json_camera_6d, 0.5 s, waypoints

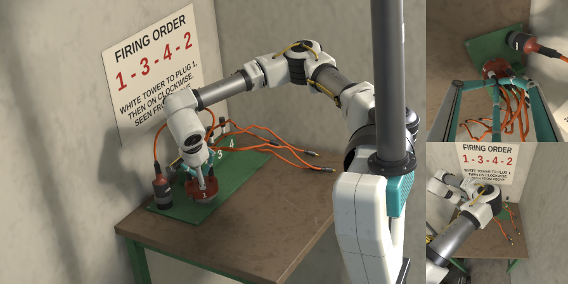R -35 96 1923, 10 44 89, -22 -86 45, 8, tips 0 -11 196, 10 5 198, -9 3 198. Base. Camera 1125, -13 -87 -48
{"arm": {"position": [-0.035, 0.096, 1.923], "rotation": [-0.971, 0.240, -0.007, -0.217, -0.864, 0.454], "gripper": 0.008, "thumb": [0.000, -0.011, 0.196], "index": [0.010, 0.005, 0.198], "middle": [-0.009, 0.003, 0.198]}, "base": [0.000, 0.000, 0.000]}

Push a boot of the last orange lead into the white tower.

{"arm": {"position": [-0.032, 0.107, 1.930], "rotation": [-0.969, 0.249, -0.004, -0.223, -0.858, 0.462], "gripper": 0.000, "thumb": [0.000, -0.014, 0.198], "index": [0.001, 0.000, 0.196], "middle": [0.000, 0.000, 0.196]}, "base": [0.000, 0.000, 0.000]}
